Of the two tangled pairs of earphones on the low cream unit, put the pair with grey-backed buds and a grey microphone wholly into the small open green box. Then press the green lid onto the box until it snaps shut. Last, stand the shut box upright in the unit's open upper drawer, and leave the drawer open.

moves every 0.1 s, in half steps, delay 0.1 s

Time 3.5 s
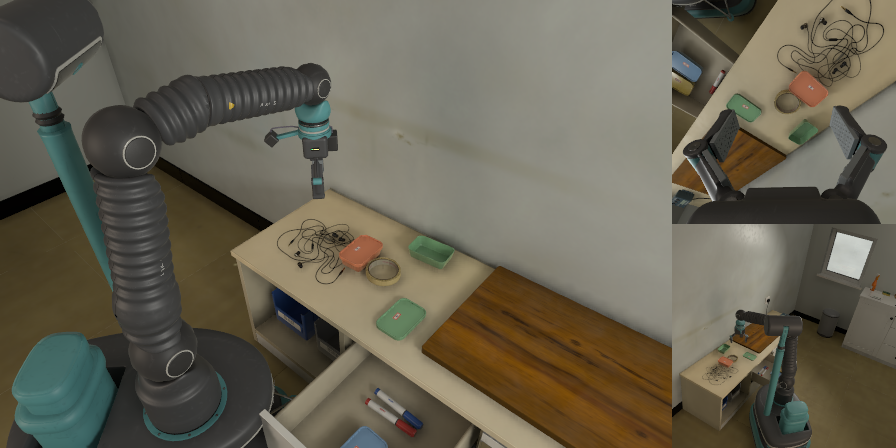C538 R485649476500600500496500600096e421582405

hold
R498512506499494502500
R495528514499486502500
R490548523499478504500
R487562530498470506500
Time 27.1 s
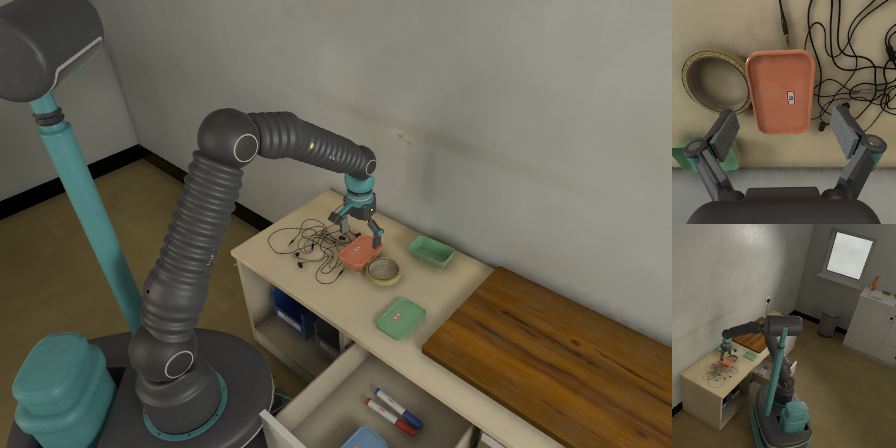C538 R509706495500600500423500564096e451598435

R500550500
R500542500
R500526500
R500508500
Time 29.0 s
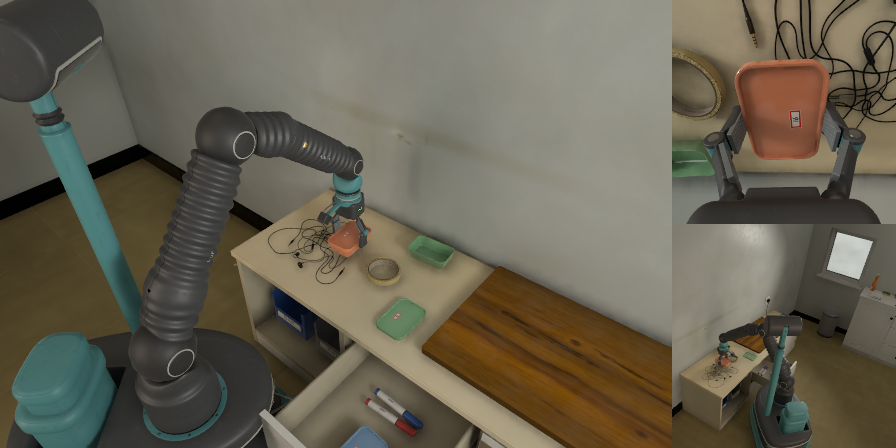C538 R500708504500600500422500562076e449599439

R420500572500494500500
R420498572502494501500
R422500572502494501500
R426502567
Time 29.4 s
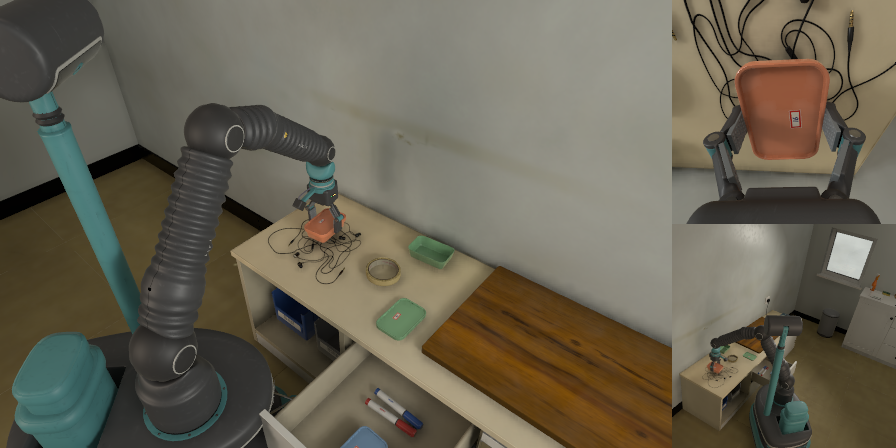C538 R483708519501600500419501559076e442600446

R441510553502496501500
R460518535
R481530518
R492534507500500500519
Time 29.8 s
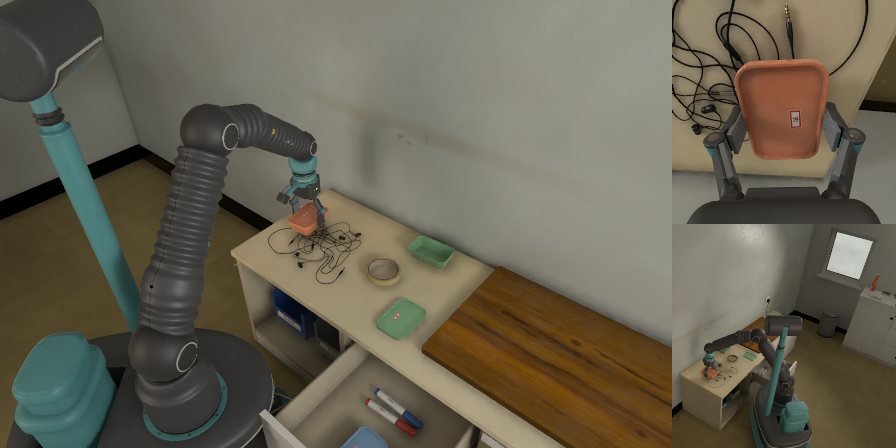C538 R472711529500600500418500557076e438603453

R500524500
hold
hold
hold
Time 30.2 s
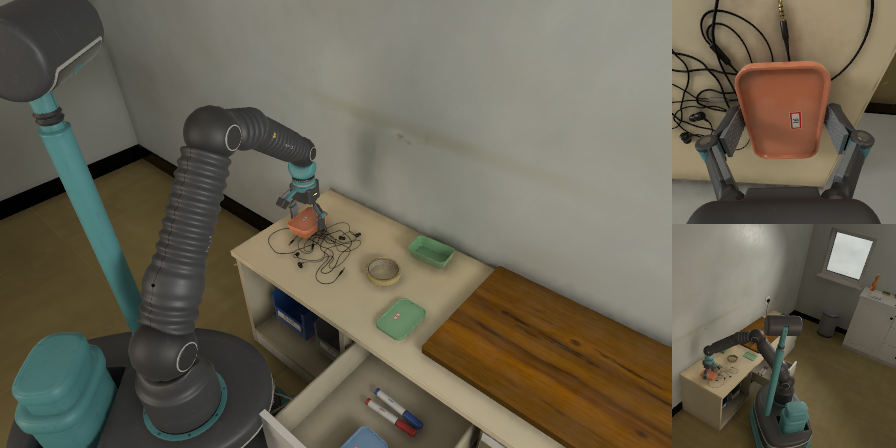C538 R471715529500600500418500557093e439605455

hold
R500496500
R500476500
R501452498
R507434488
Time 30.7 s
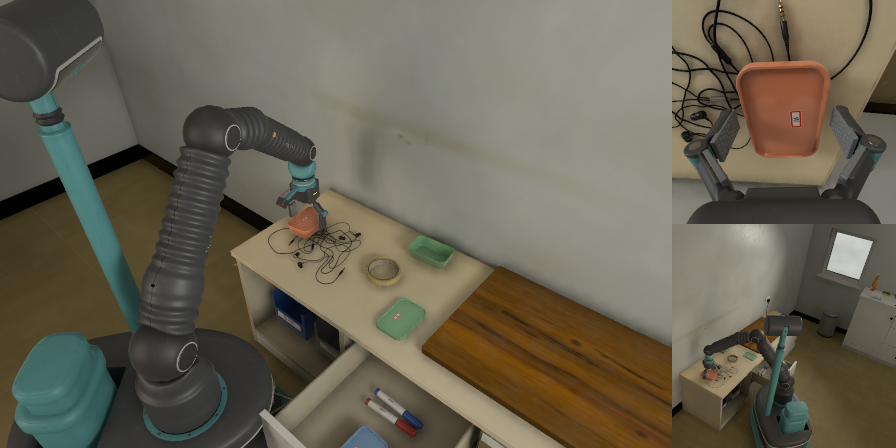C538 R471713529500600500418500557096e438604454

R514434473499500502500
R527456445499502502500
R537486422498502503500
R544502410496502502500
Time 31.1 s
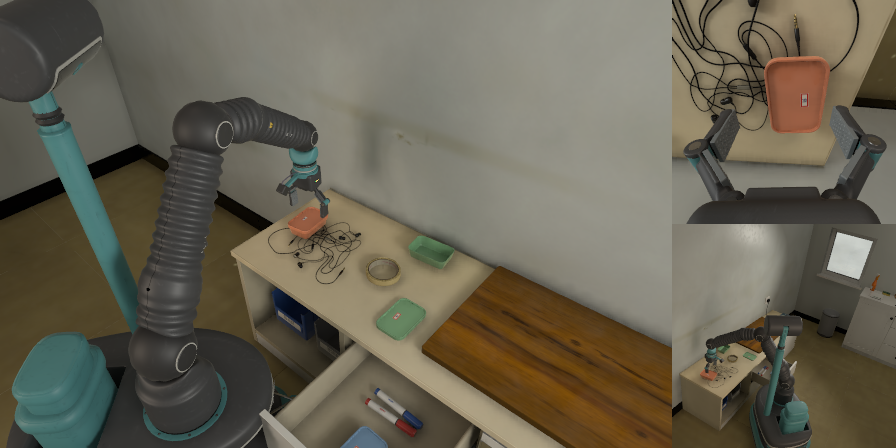C538 R474701523500600500418500557096e437599446

R544504410496504502500
R543504407496504502500
R543504407496504502500
R543504412496502502500
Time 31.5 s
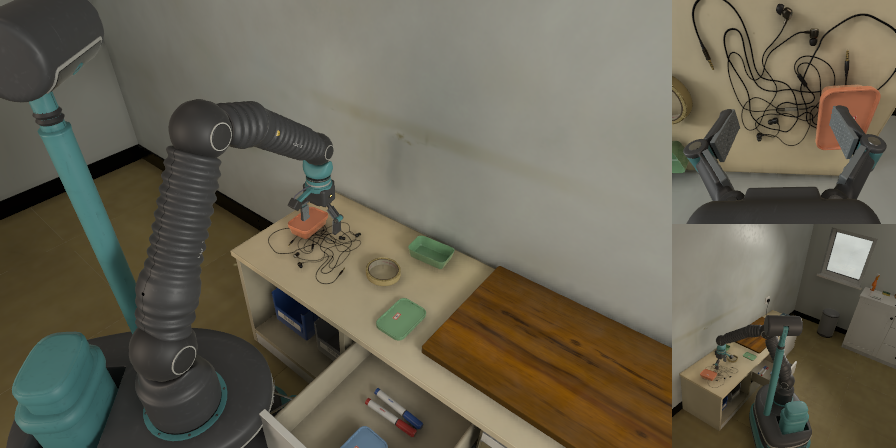C538 R484702504498600498419499559096e439594436

R541502418496502502500
R533502434496502502500
R524500453
R512502474497500500500
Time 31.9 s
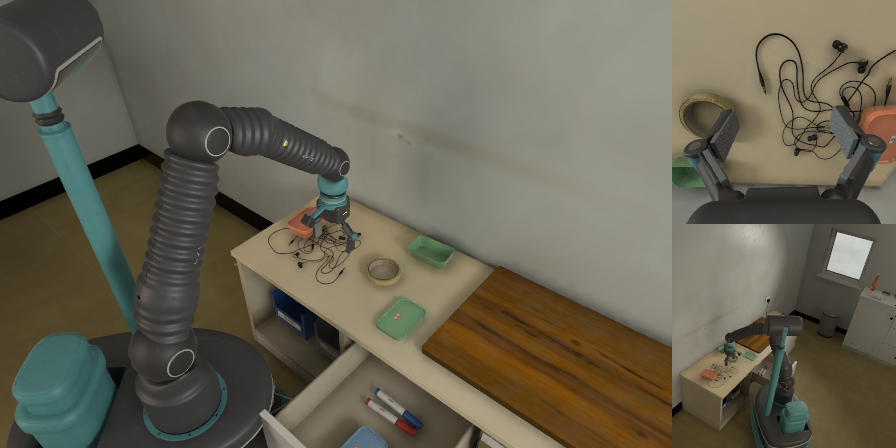C538 R492702487496600496421499561096e442591429

hold
hold
hold
R502514494501494498460
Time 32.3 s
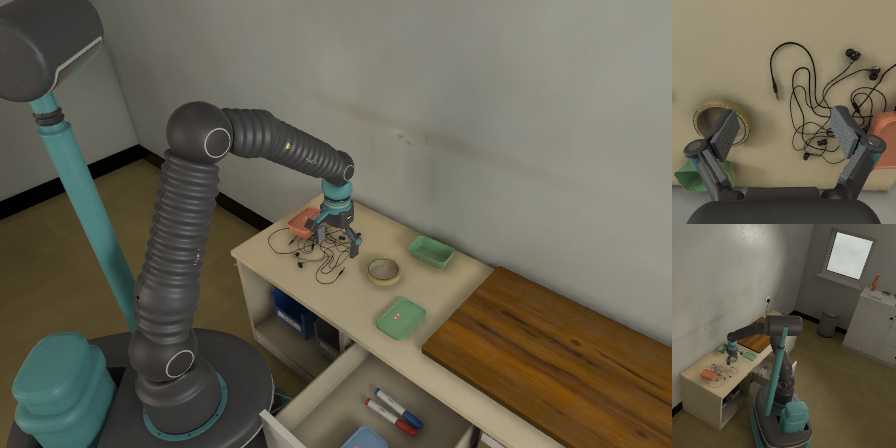C538 R493703484496600495421500561096e442591428

R506530489505488496460
R507542485506484495460
R508544486506484495500
R506542489505488496500
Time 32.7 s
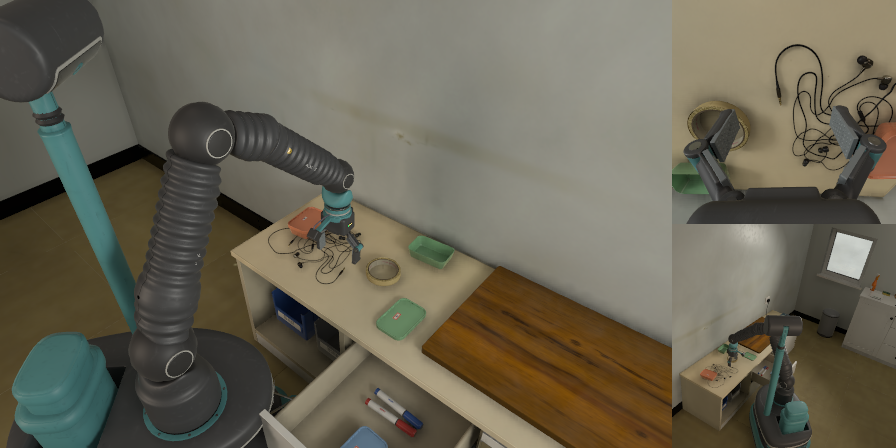C538 R494708482498600497416500555096e443591428

R503538492504492498460
R501532498501496498460
R500530500501500498465
R500518500
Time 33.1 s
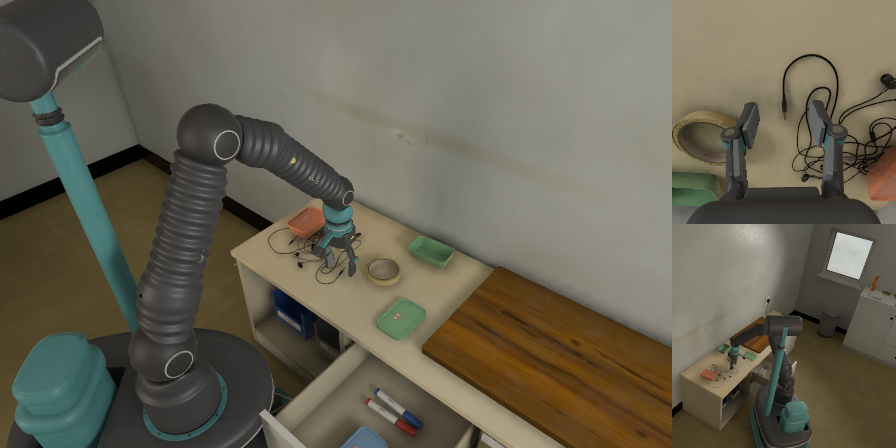C538 R495716481500600500413500549053e446593429

hold
R501506498500500500477
hold
hold
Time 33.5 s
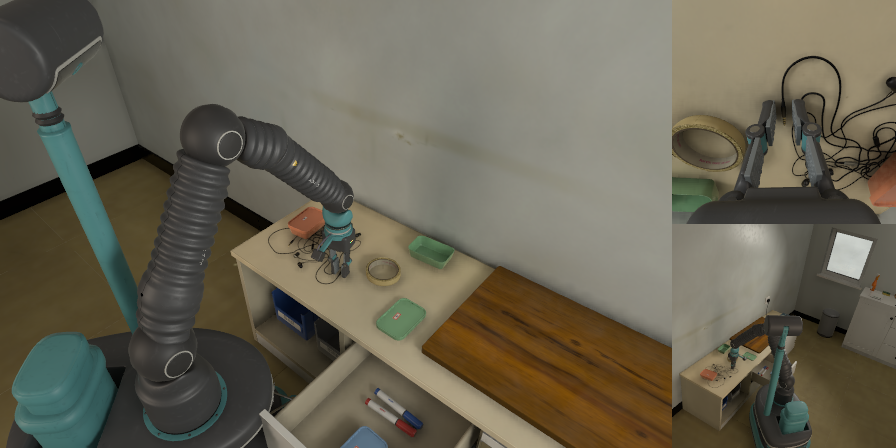C538 R495718481500600501413499549013e447594430

R501502498498500499500
hold
hold
R501500496500510500500
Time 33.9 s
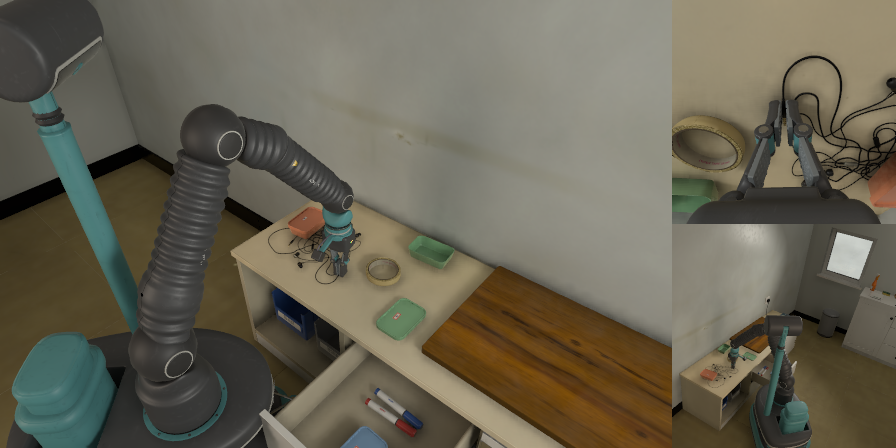C538 R495718481500600500413500549004e447594430

R501496488500520500500
R502490484498530499500
R502486481498534499500
R500486480500538500500
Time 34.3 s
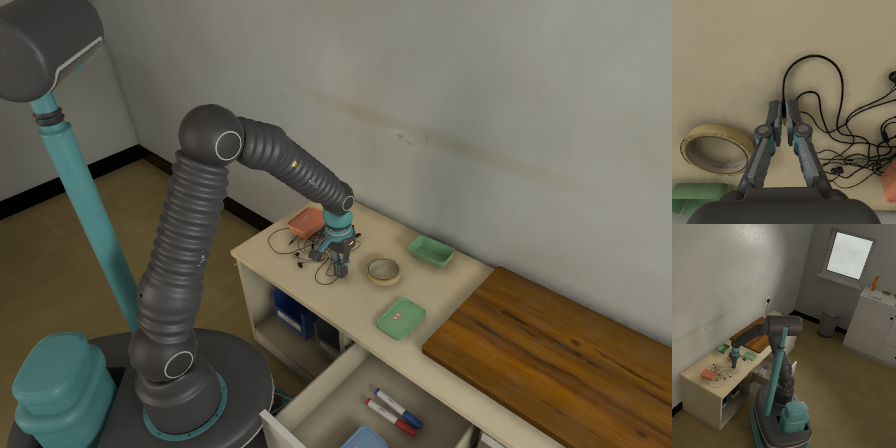C538 R495717479500600500420500560004e446593429

R501486478500538500500
R500486480500538500500
R499488479499538502500
R496490479499538502500
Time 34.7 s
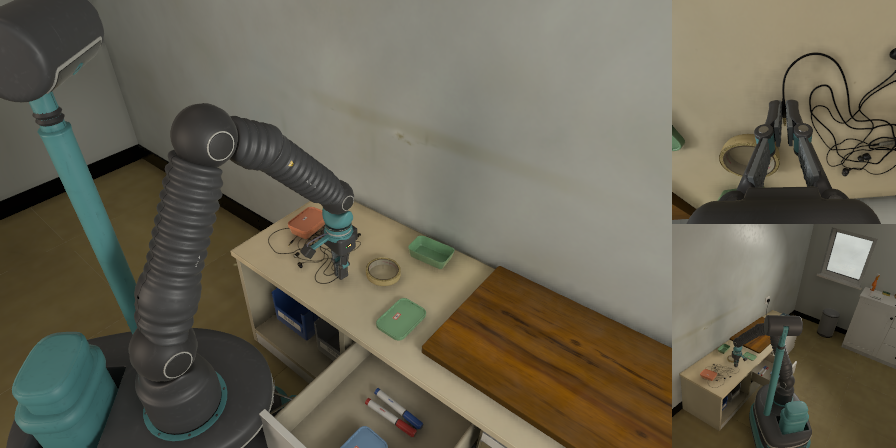C538 R496715474500600500439500580004e444591425

R495492481500538500500
R495494481500538500500
R495496481500538500500
R492498481500538500500
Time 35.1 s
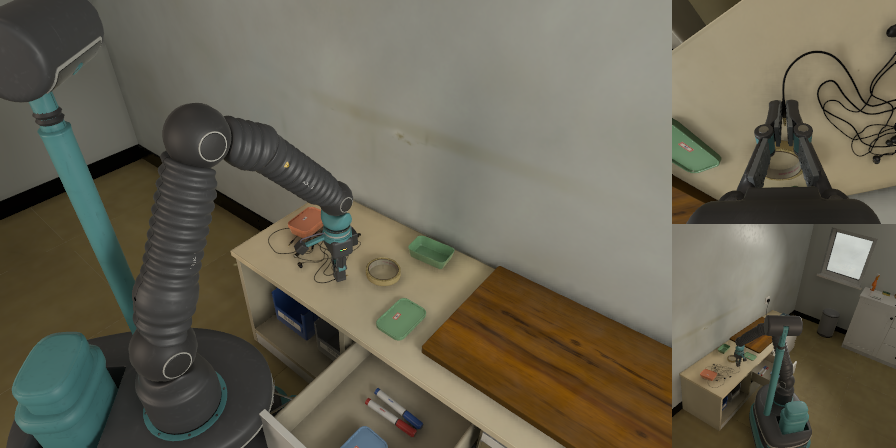C538 R495713470500600500464500593004e442589422

R490498480500538500500
R490500480500538500500
R489500479500538500500
R489500481500538500500
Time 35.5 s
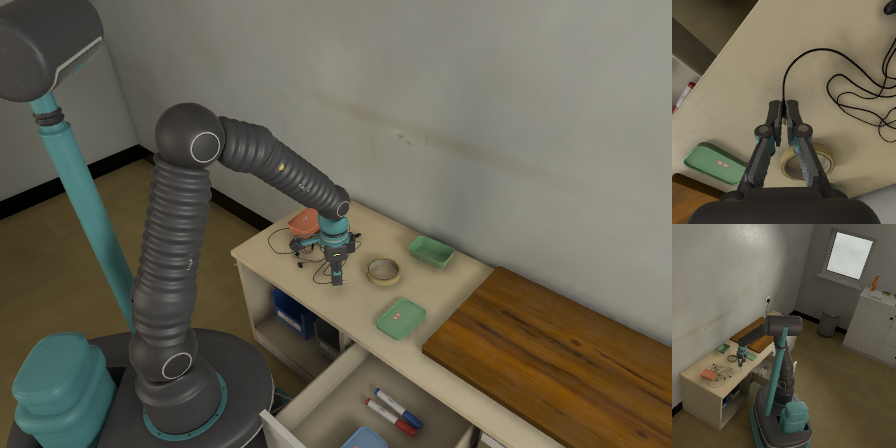C538 R493713466500600500491500600004e440588420

R489498481500538500500
R490500480500538500500
R490500480500538500500
R489500479500538500500
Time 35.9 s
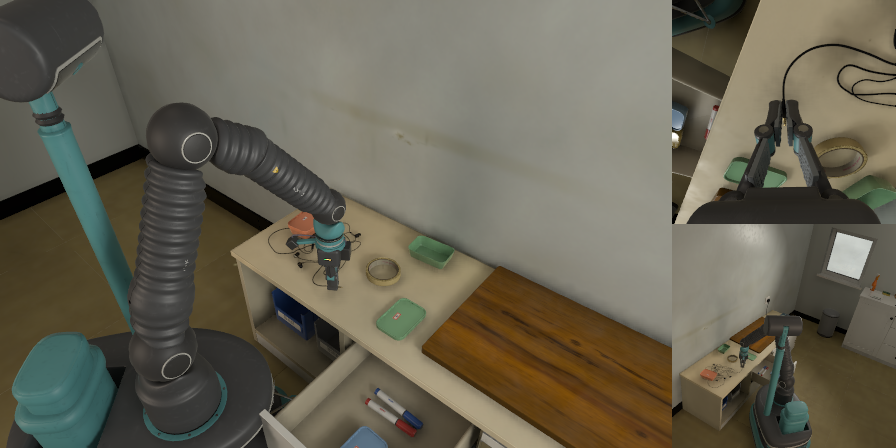C538 R490713462500600500519500598004e438587417

R489500479500538500500
R489500481500538500500
R489500481500538500500
R489500484499538502500
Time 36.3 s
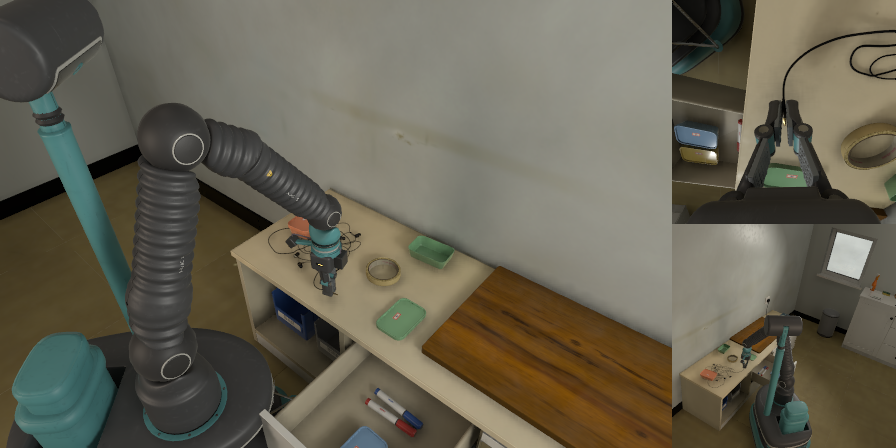C538 R488713458500600500546500589004e436586414

R488506486499538502500
R483514489500536500500
R476522492500534500500
R477524497500530500500
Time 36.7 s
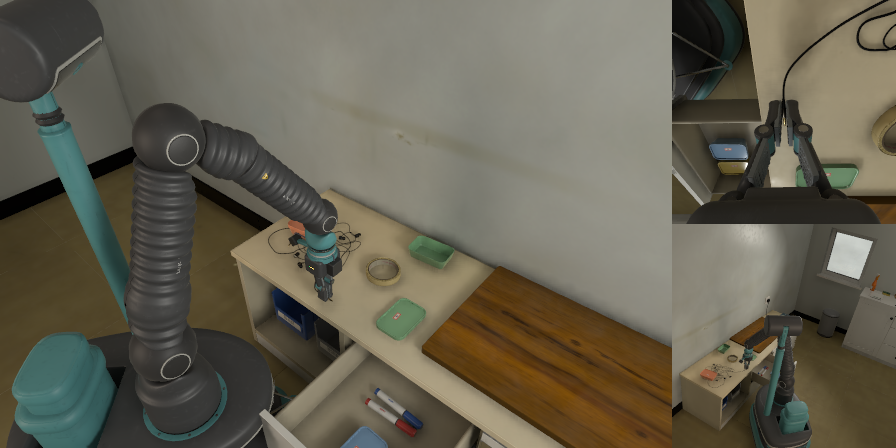C538 R485714455500600500568500573004e435585413

R483520499500522500529
R490512500500512500500
hold
hold
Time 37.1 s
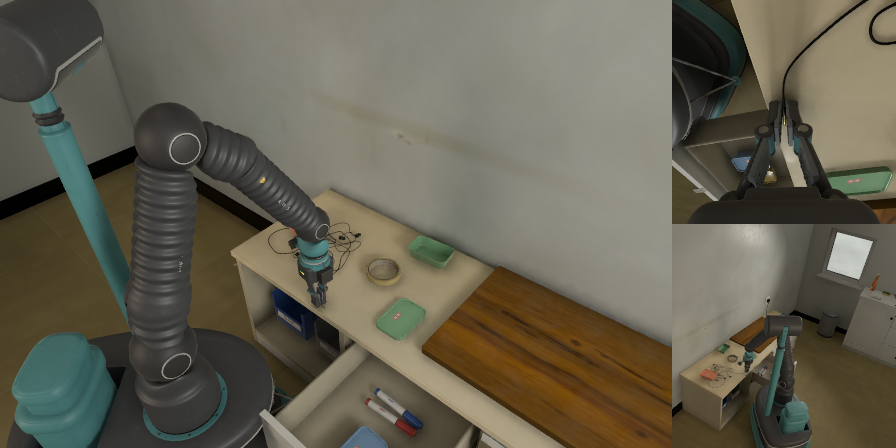C538 R482718454500600500580500561004e435585414

hold
hold
hold
hold
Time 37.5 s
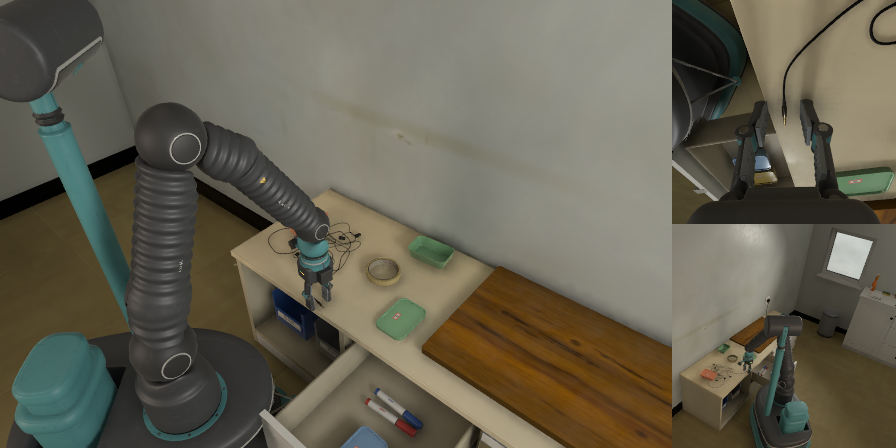C538 R481718454500600500580500560035e435586414

R502496501
R506474502
R514450505500498500515
R526440512500490500500
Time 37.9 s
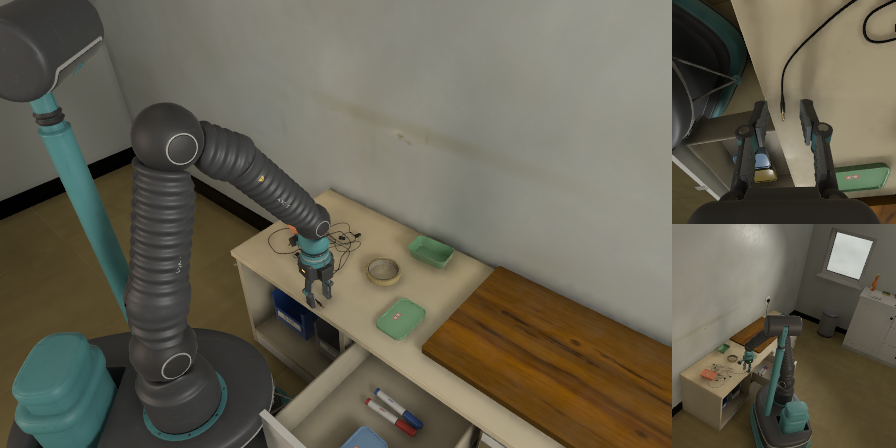C538 R482715455500600500580500561035e434585413

R537446521500482500500
R546462528500474500500
R551478529500466500500
R554486531500462500500
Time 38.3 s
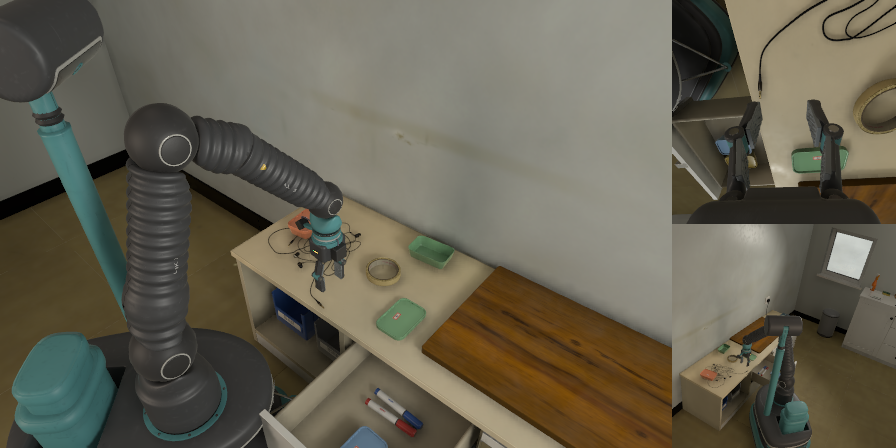C538 R491705459500600500570500572050e433584412

R554486531500464500500
R554488531500464500500
R554488531500464500500
R556488533501462498500
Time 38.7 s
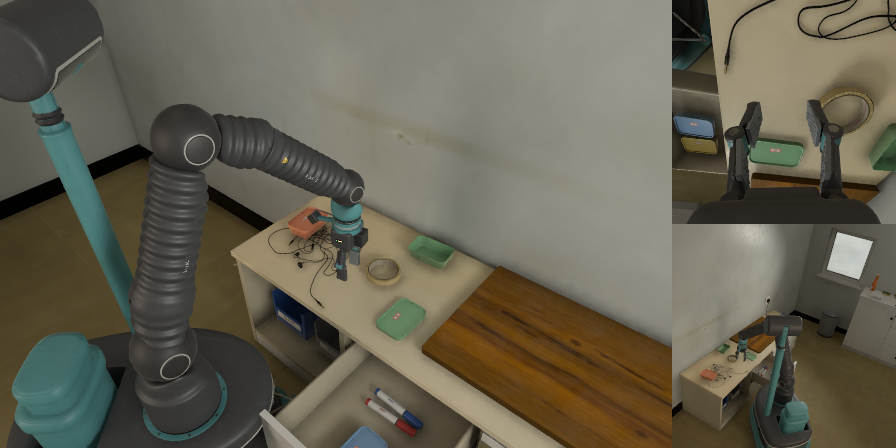C538 R502702466499600500548500588050e440587417

R556486533501462498500
R554486531500464500500
R554488531500464500500
R554488531501464498500
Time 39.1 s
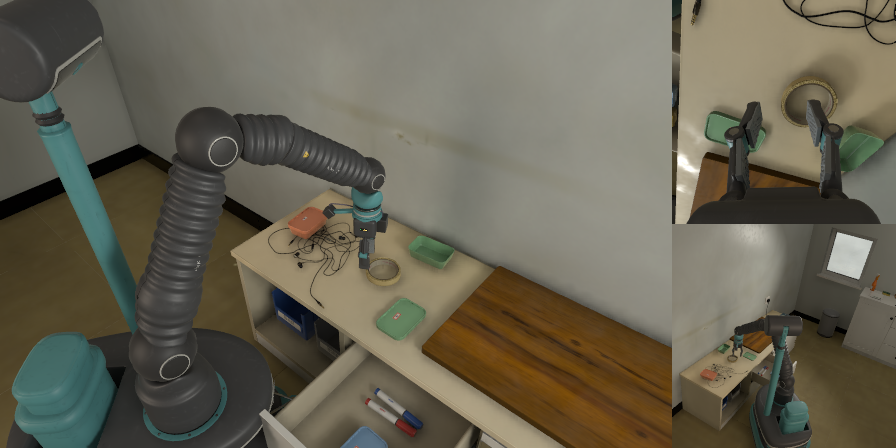C538 R514699473499600500522500598050e447591422

R554486531501464498500
R554486531500464500500
R554488531500462500500
R553488533501464498500
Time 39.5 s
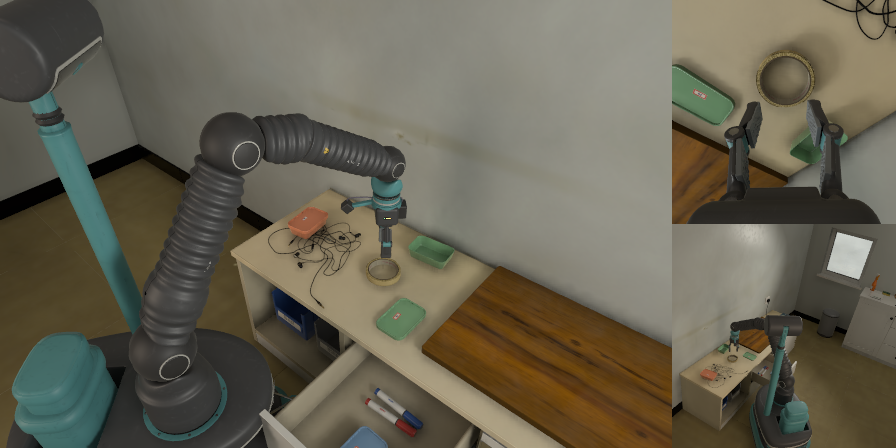C538 R525696479499600500495500600050e455596427

R550488531501466498500
R540490523500472500500
R529494518500480500500
R515496509501490498500
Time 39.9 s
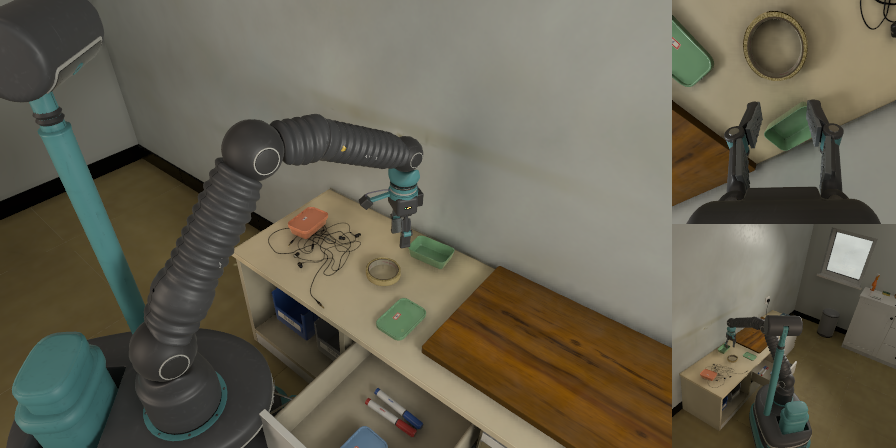C538 R535694485499600500473500596050e462601431

hold
hold
hold
R502504507499492494475
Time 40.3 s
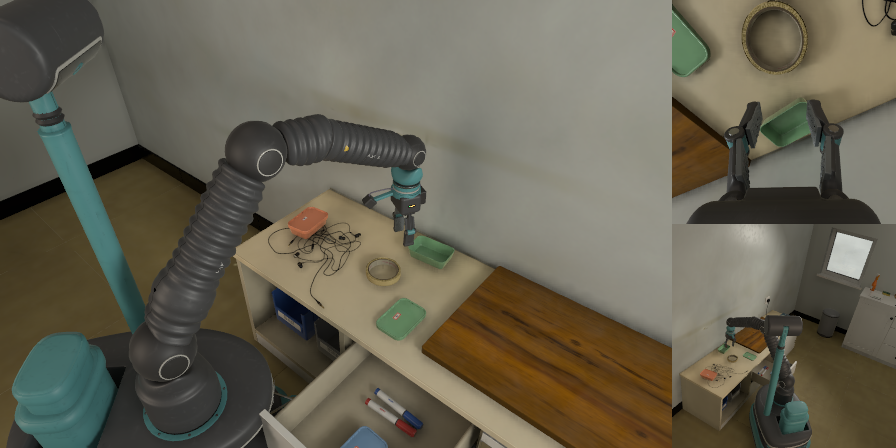C538 R536694486500600500470500595050e463602432

R505510516499482492500
R506516525500474487500
R509518527501470483500
R510520530501466483500
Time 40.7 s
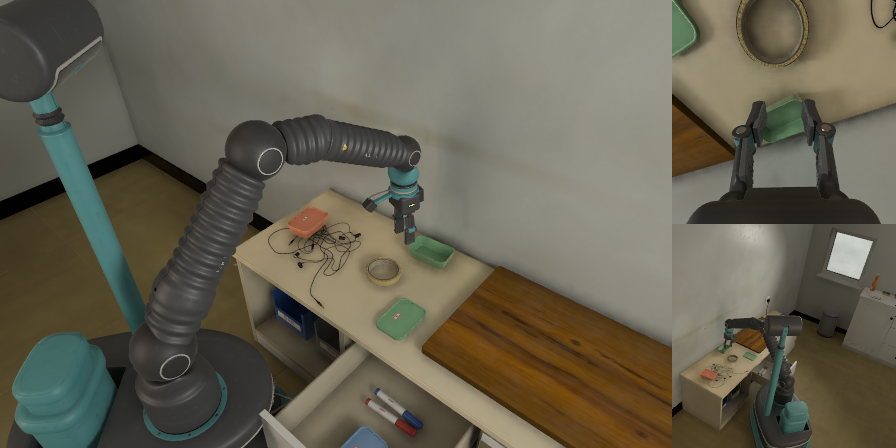C538 R537696490507600500457503590031e463603434

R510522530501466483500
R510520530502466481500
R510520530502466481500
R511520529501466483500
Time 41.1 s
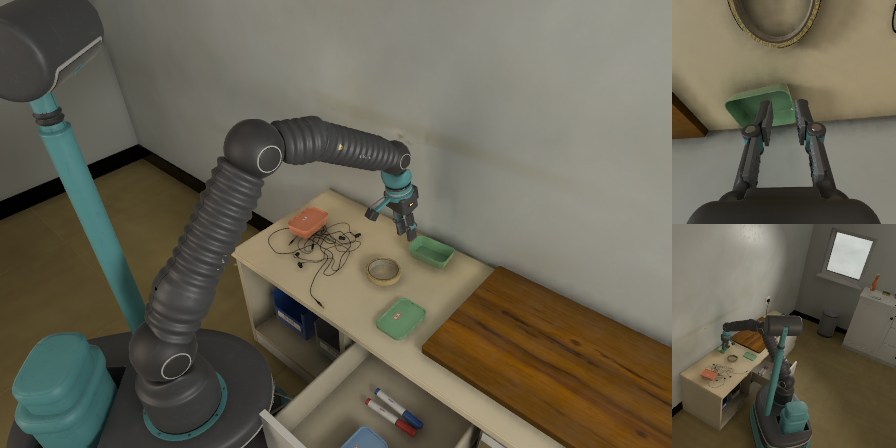C538 R539701496519598504437509577025e461604436

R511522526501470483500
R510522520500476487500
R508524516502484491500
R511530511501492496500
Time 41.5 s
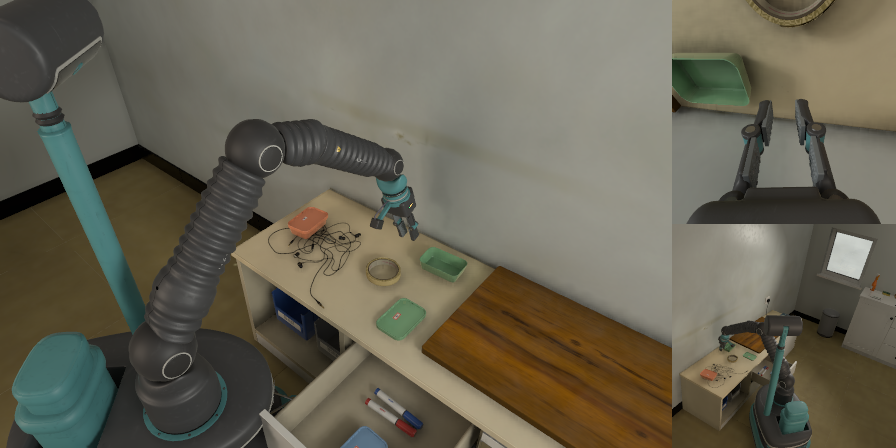C538 R541706501528596509424516563025e461605439

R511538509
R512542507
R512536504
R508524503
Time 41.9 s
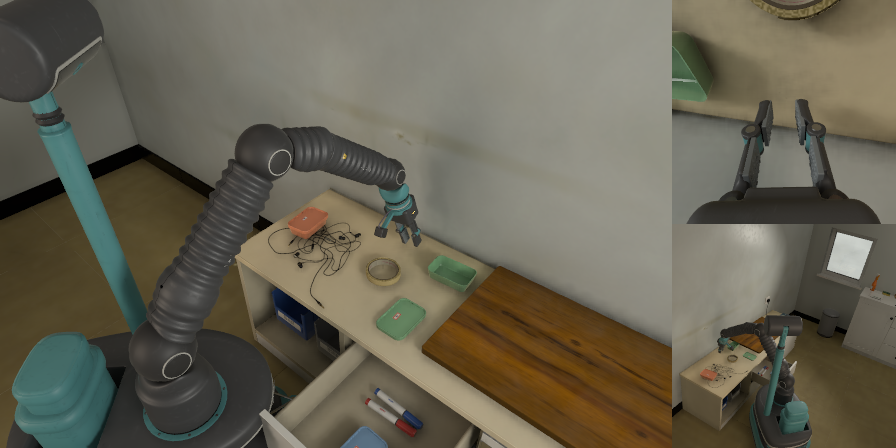C538 R544713503529595510423517561025e464609441

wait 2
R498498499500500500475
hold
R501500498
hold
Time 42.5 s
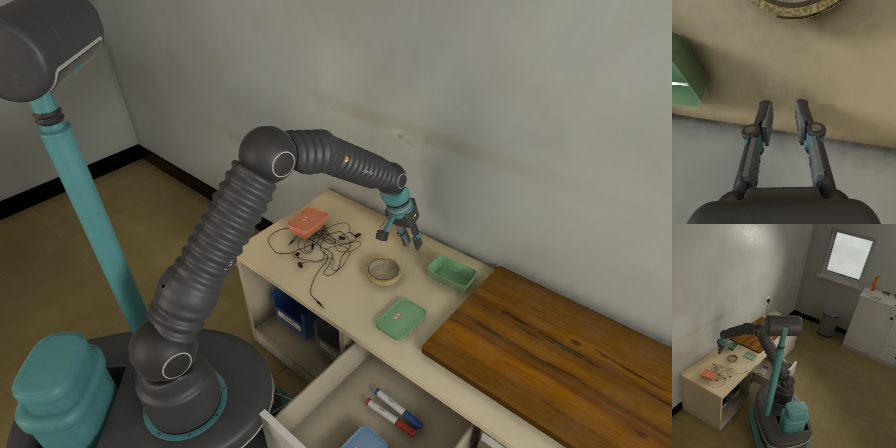C538 R544715503529595510423517561025e466610442

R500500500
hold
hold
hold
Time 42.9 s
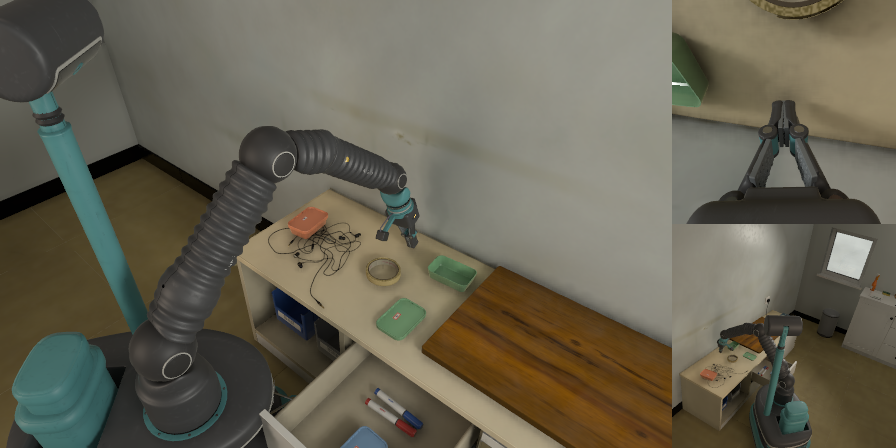C538 R544715503529595510423517561000e466610442

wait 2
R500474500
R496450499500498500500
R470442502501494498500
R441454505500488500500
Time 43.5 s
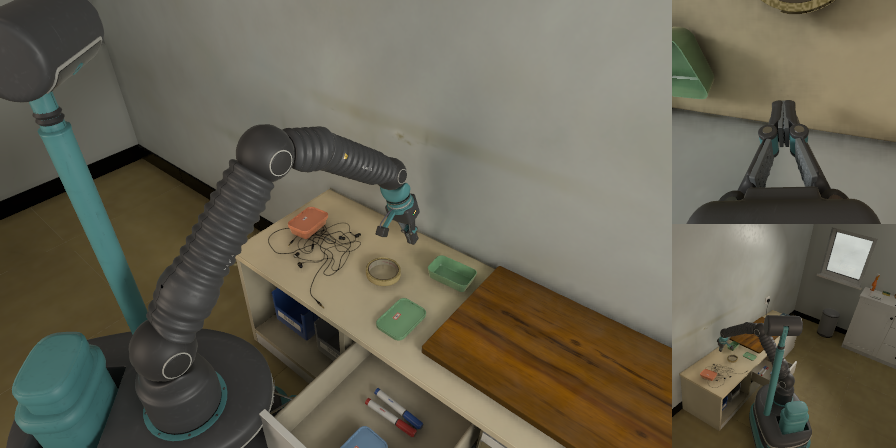C538 R544710503529595510423517561000e464608441

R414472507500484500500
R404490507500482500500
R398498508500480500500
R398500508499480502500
